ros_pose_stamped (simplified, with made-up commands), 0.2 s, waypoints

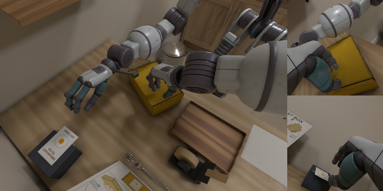R 962 39 921, 72 33 -61, 55 25 79, 35, tips 21 30 153, 29 86 155, 6 86 154. L 667 107 896, 4 -3 -100, -13 99 -3, 30, tips 21 -32 153, 30 -83 154, 6 -83 154. Base. Camera 901 369 1381, -28 -48 -84, -86 50 0
right_pose: {position: {x: 0.9622, y: 0.0386, z: 0.9214}, orientation: {x: 0.485, y: 0.754, z: 0.374, w: 0.238}}
right_gripper: {position: 0.0354}
right_thumb: {thumb_x: 0.0213, thumb_y: 0.0299, thumb_z: 0.1528}
right_index: {index_x: 0.0295, index_y: 0.0856, index_z: 0.1546}
right_middle: {middle_x: 0.0060, middle_y: 0.0859, middle_z: 0.1545}
left_pose: {position: {x: 0.6674, y: 0.1068, z: 0.8964}, orientation: {x: -0.065, y: 0.998, z: -0.016, w: 0.019}}
left_gripper: {position: 0.0304}
left_thumb: {thumb_x: 0.0213, thumb_y: -0.0323, thumb_z: 0.1533}
left_index: {index_x: 0.0301, index_y: -0.0831, index_z: 0.1541}
left_middle: {middle_x: 0.0058, middle_y: -0.0830, middle_z: 0.1540}
base: {forward: 0.0000, left: 0.0000, turn_left: 0.000}

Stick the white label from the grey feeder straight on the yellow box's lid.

right_pose: {position: {x: 0.9742, y: 0.0427, z: 0.9129}, orientation: {x: 0.486, y: 0.753, z: 0.373, w: 0.238}}
right_gripper: {position: 0.0350}
right_thumb: {thumb_x: 0.0214, thumb_y: 0.0299, thumb_z: 0.1527}
right_index: {index_x: 0.0295, index_y: 0.0848, index_z: 0.1549}
left_pose: {position: {x: 0.6675, y: 0.1063, z: 0.8960}, orientation: {x: -0.066, y: 0.998, z: -0.016, w: 0.019}}
left_gripper: {position: 0.0300}
left_thumb: {thumb_x: 0.0213, thumb_y: -0.0324, thumb_z: 0.1533}
left_index: {index_x: 0.0300, index_y: -0.0824, index_z: 0.1539}
